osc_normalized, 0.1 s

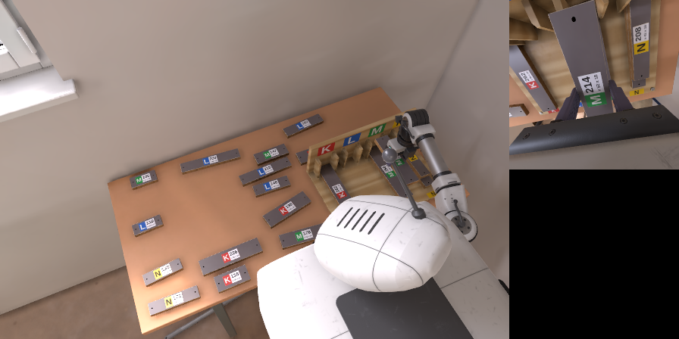R 553 -463 151, 0 0 -100, -3 -100 0, 51. Base. Camera 10 256 1322, 51 -16 -84, -37 -93 -5

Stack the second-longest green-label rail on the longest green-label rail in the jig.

[-0.011, -0.027, -0.087, -0.003, -0.004, 0.015, 0.25, 0.000, 0.000, 0.000]
